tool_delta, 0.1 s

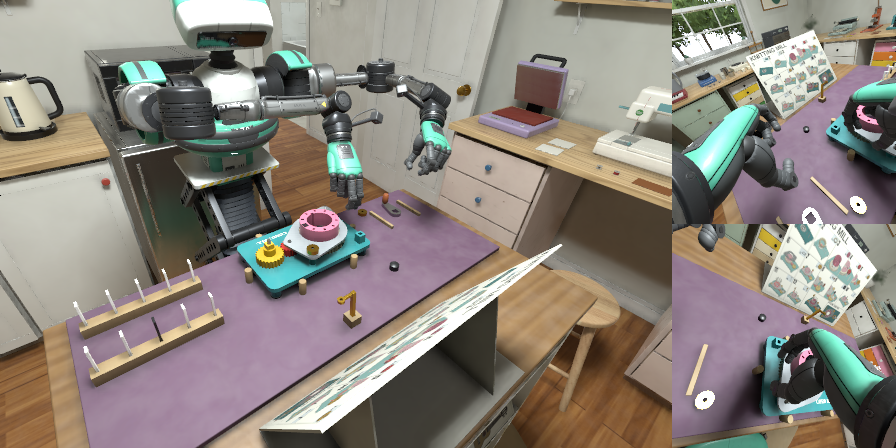R 50 437 736, -1 100 1, 27 1 -96, 37, tips 15 21 124, 24 73 125, 6 73 125, -10 40 66, -22 39 60. L 205 380 771, -37 88 -29, -22 23 95, 30, tips 15 -16 107, 16 -78 108, 6 -43 74, -10 -40 66, -21 -39 60. Base. Camera 558, 2 57 82, 100 -4 0

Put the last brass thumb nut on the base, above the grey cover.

R535464527500501489501t500501500i500500500m500500500r500500500l500501500 L500500500500500500499t500500500i500500500m500500500r500500499l500500500 B500500500
